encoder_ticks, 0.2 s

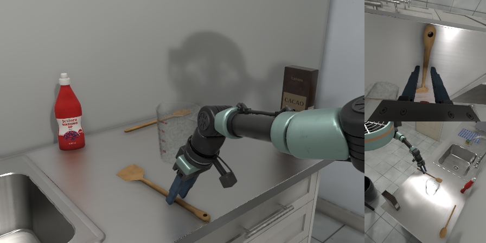R joints -50 78 108 111 -63 -51 -17, 487 -138 19, 29 -37 -88, 79 61 1, 29. Torso joints 668. Camera 542 568 464, -9 -93 -35, -100 9 0
1481,2934,3281,3316,1328,1467,1855,29,668

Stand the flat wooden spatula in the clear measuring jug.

1485,2939,3293,3314,1334,1480,1846,29,670
